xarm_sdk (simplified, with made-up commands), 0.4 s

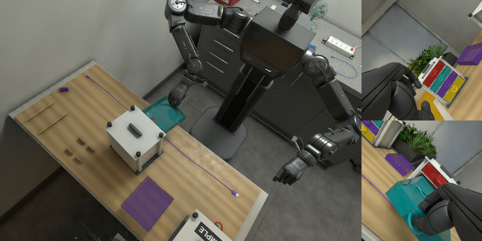R 536 -189 147, 25 1 -97, 97 6 25, 4, tips 15 30 104, 17 48 106, 4 46 104, -11 43 102, -24 44 92. L 602 326 257, 51 -3 -86, -81 32 -49, 15, tips 14 -20 90, 14 -59 92, 6 -36 62, -8 -34 55, -18 -32 50. Base. Camera 1060 100 1010, -47 -22 -85, -61 78 14
right.set_servo_cartesian([535.8, -189.3, 147.2, 165.4, 0.5, 93.4])
right.set_gripper_position(39)
right.move_thumb(14.9, 30.4, 103.6)
right.move_index(17.4, 47.6, 105.9)
right.move_middle(3.7, 45.8, 104.2)
right.move_ring(-11.0, 43.2, 101.7)
right.move_little(-23.6, 43.8, 92.2)
left.set_servo_cartesian([602.3, 326.1, 257.0, -150.1, 7.9, -107.1])
left.set_gripper_position(163)
left.move_thumb(13.8, -19.5, 90.0)
left.move_index(14.3, -59.0, 91.6)
left.move_middle(5.5, -36.1, 62.1)
left.move_ring(-8.5, -34.0, 55.2)
left.move_little(-18.4, -32.4, 49.6)
base.move(0.0, 0.0, 0.0)

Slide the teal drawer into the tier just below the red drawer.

right.set_servo_cartesian([533.8, -188.3, 149.6, 165.6, 1.2, 93.4])
right.set_gripper_position(0)
right.move_thumb(16.5, 62.5, 86.4)
right.move_index(16.2, 24.5, 93.5)
right.move_middle(3.6, 37.0, 99.4)
right.move_ring(-9.9, 37.7, 99.1)
right.move_little(-23.4, 44.2, 92.2)
left.set_servo_cartesian([601.9, 326.2, 257.2, -150.1, 7.8, -107.1])
left.set_gripper_position(165)
left.move_thumb(13.8, -19.4, 89.9)
left.move_index(14.3, -59.7, 91.4)
left.move_middle(5.5, -36.3, 61.7)
left.move_ring(-8.5, -34.0, 55.4)
left.move_little(-18.1, -32.4, 49.6)
